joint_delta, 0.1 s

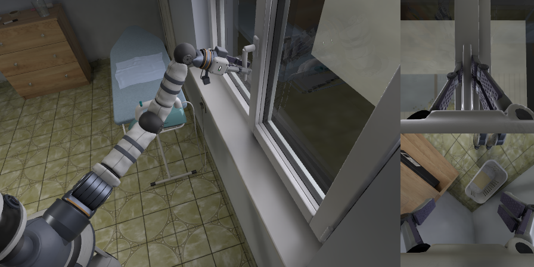R joints 170 38 66 85 -45 -111 45, 345 -220 1127, 0 0 -100, 0 100 0, 120. L joints 153 82 113 59 -134 -85 -1, 308 784 1193, 62 63 -47, -72 70 0, 16. Torso joints 401. Camera 576 71 1688, -39 56 -73, 87 48 -9

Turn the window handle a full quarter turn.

R498500499498499500498500 L496498503500522499543485
